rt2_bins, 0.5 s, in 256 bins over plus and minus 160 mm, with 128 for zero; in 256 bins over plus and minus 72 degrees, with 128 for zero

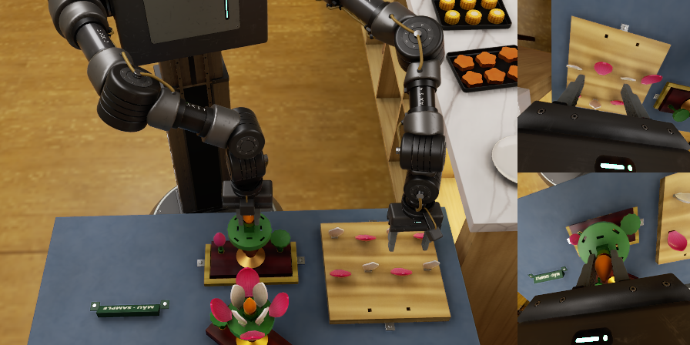R 504 29 171, 0 0 -100, 25 97 0, 26. L 652 370 144, 12 -3 -99, -23 -97 0, 67. Base. Camera 1326 -138 1382, -61 14 -78, 25 97 -2

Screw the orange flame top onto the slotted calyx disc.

0 127 128 121 128 128 128 209 128 128 128 128 128 128 100 128 128 128
